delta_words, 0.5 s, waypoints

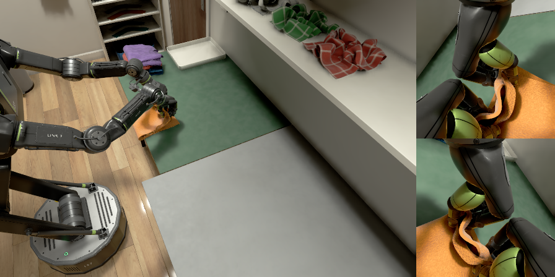R -202 930 956, -5 100 -6, 47 7 88, 0, tips 18 32 124, 20 49 125, 3 46 125, -12 46 121, -27 49 109. L -239 932 1019, -7 100 0, -99 -7 11, 1, tips 20 -32 125, 23 -50 126, 4 -46 125, -11 -45 121, -28 -49 110. Base. Camera 1803, 0 76 65, 100 0 0

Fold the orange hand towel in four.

R right 7 down 10 near 1 tipnear 2t500525490i499485493m502494497r499500500l499501500 L right 3 down 11 away 6 tipaway 1 tipleft 2 close 1t498472489i496516493m501505497r500500500l500499500 B500500500
